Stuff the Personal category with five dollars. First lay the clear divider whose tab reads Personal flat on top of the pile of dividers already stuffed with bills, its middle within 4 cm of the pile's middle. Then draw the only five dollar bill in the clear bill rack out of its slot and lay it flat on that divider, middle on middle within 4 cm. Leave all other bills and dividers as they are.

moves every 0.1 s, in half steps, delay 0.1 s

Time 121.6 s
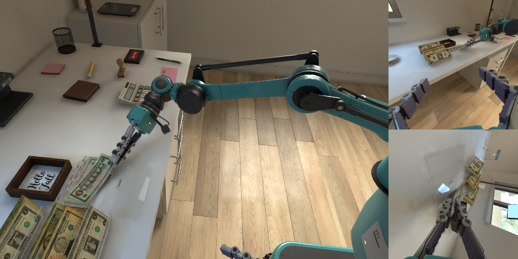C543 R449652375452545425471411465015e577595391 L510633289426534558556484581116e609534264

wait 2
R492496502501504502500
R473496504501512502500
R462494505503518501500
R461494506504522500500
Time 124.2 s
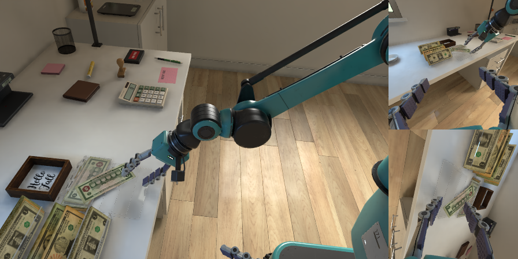C543 R468648356435576498424435498056e598547362 L510633289426534558556484581116e609534264

R519518489
hold
hold
hold
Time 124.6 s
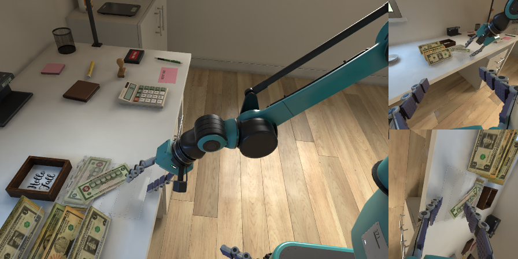C543 R471651354436576502424435501056e599547359 L510633289426534558556484581116e609534264

hold
R501498502526466499507
R501496502555432498515
R501496502579404498500
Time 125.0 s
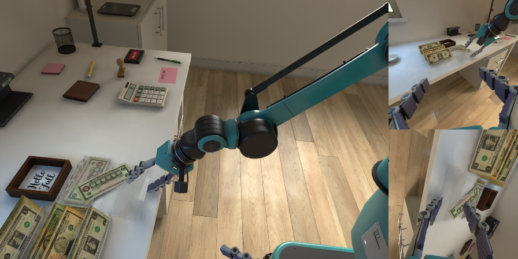C543 R471651354436577501424437486057e599547359 L510633289426534558556484581116e609534264

R502496499590392499522
R502496499595388499500
R502496499595386499507
R501496502595386499500
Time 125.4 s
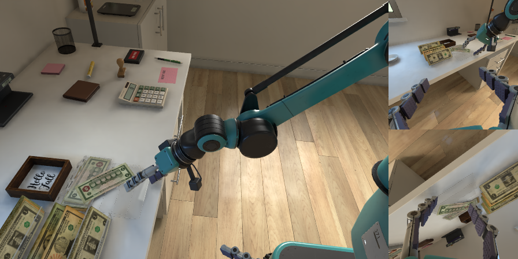C543 R471651354436577501446456428082e599547359 L510633289426534558556484581116e609534264

R503500501590394499500
R512510501569426505500
R524522500543464511500
R527530500520492515500
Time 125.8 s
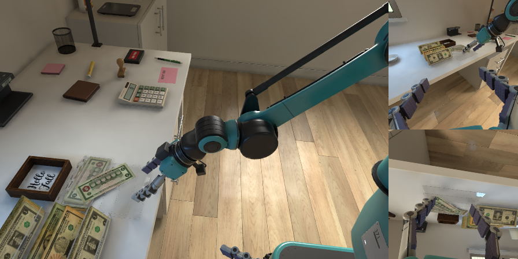C543 R472652354434575503493497400086e599547358 L510633289426534558556484581116e609534264

R524530500506504513500
R513528500502506508500
R504524500
R495516503
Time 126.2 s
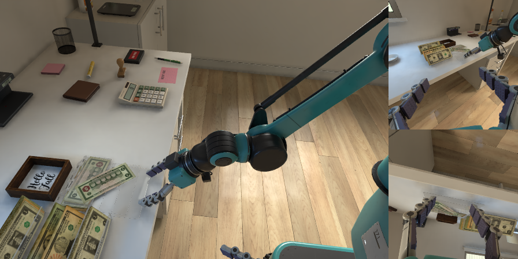C543 R475657354430571506492500400086e598548357 L510633289426534558556484581116e609534264

R484506503
R476500505
R467500505
R464500504
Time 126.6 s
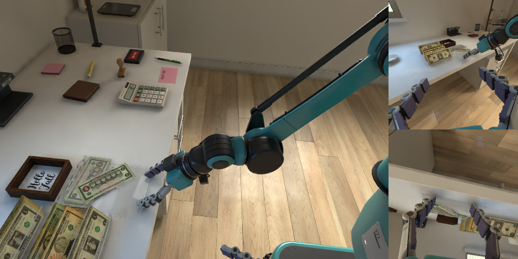C543 R472658354430571506491500400086e595551357 L510633289426534558556484581116e609534264

R467500505
R471498505
R478500504
hold
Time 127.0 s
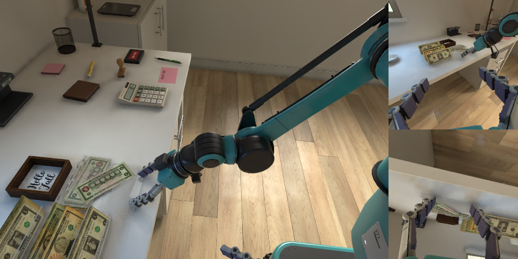C543 R467658354430571506491500400086e594552357 L510633289426534558556484581116e609534264

hold
hold
hold
R501486497500500500490
R498476492500500500490
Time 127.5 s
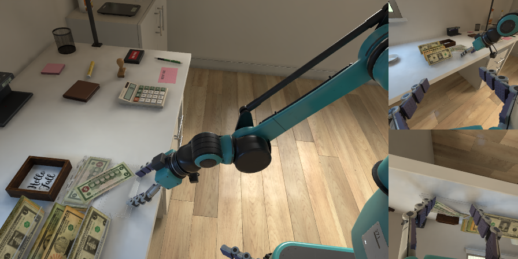C543 R466658354430571506491500400086e593553357 L510633289426534558556484581116e609534264

R487474477500500500490
R471482467501500502472
R452494470
R442502481
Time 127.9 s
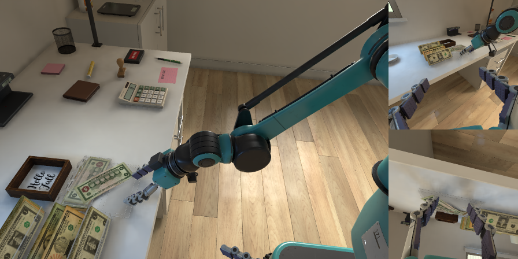C543 R465655352430571506491500400065e593553356 L510633289426534558556484581116e609534264

R446504499498500501500
R457500512
R468498522
R475496527
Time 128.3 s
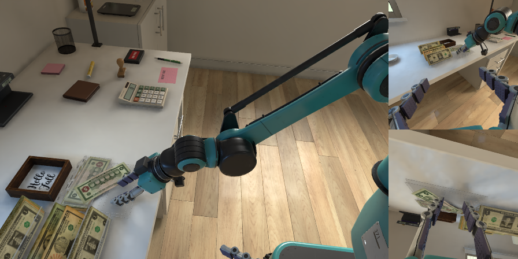C543 R456656350430571506491500400050e589558356 L510633289426534558556484581116e609534264

R480496527
R481496525
R481496520
R482498518
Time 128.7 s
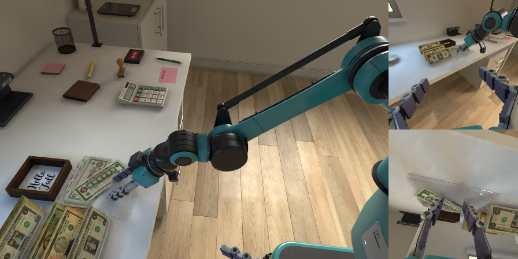C543 R452656354430571506491500400050e587561358 L510633289426534558556484581116e609534264

hold
R495496507
hold
hold
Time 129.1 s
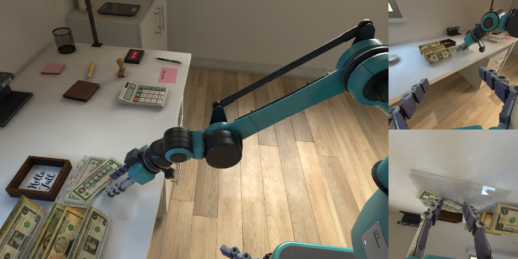C543 R450657356430571506491500400050e586562358 L510633289426534558556484581116e609534264

hold
R494496505
R487496511
R481496516
R479496517
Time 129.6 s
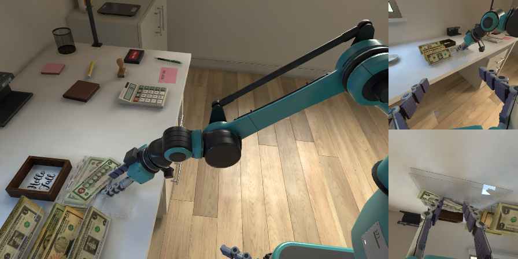C543 R449656356430571506491500400050e586562358 L510633289426534558556484581116e609534264

R480496514
R482496513
R484494512
R485494510
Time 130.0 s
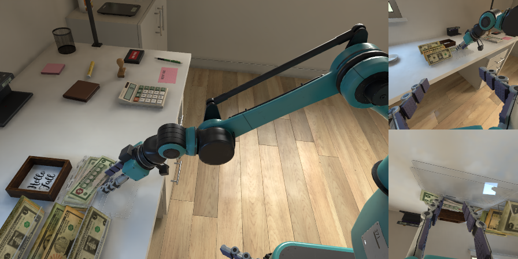C543 R446656359430571506491500400050e584565359 L510633289426534558556484581116e609534264

R488494508
R490492507
R494486505
R497482504
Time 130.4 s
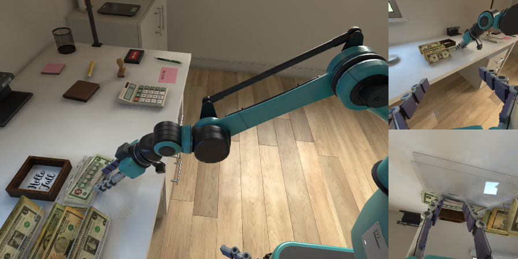C543 R443656360430571506491500400050e583566360 L510633289426534558556484581116e609534264

R500482500
hold
hold
hold
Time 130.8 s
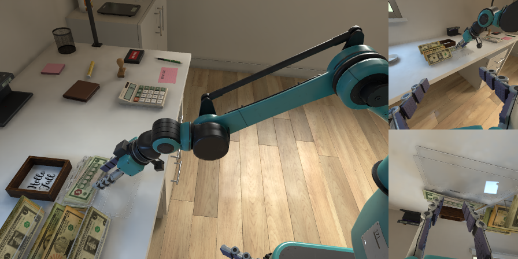C543 R443654360430571506491500400050e583566360 L510633289426534558556484581116e609534264

hold
R515470504500500500526
R531442505500500500540
R559418512
R582410518500500500540
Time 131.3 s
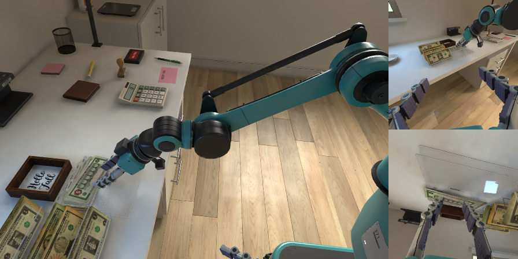C543 R444651360430571506491500400051e585563360 L510634289426534558556484581116e609534264

R599408526500500500537
R609408528500500500526
R615408531
R615412531
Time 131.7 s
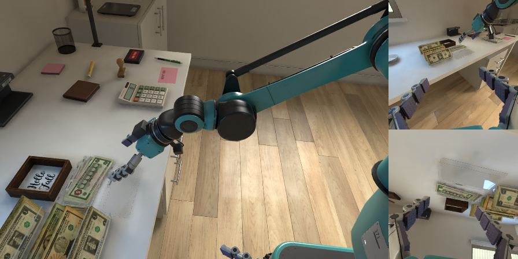C543 R459636364430571506491500400116e601545362 L510633289426534558556484581116e609534264

R587436525
R553462514
hold
hold
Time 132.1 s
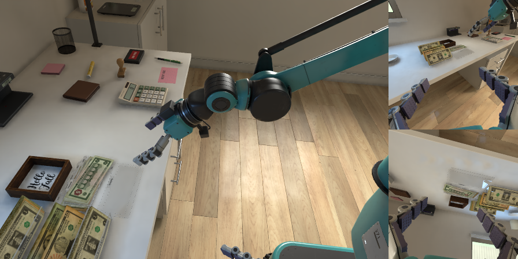C543 R472627367429571506491500400116e612537363 L510633289426534558556484581116e609534264

hold
hold
hold
hold
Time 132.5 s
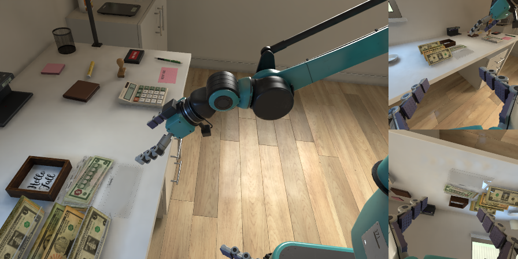C543 R472626367430571506491500400116e612537363 L510633289426534558556484581116e609534264

R501496502
hold
hold
hold
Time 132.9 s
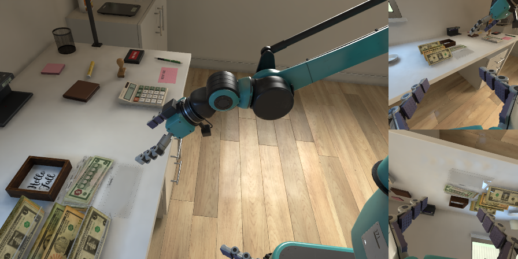C543 R472626367430571506491500400116e612537363 L510633289426534558556484581116e609534264

hold
hold
hold
hold
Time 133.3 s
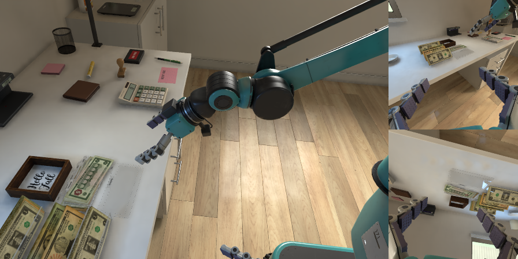C543 R472626368430571506491500400116e612537363 L510633289426534558556484581116e609534264

done
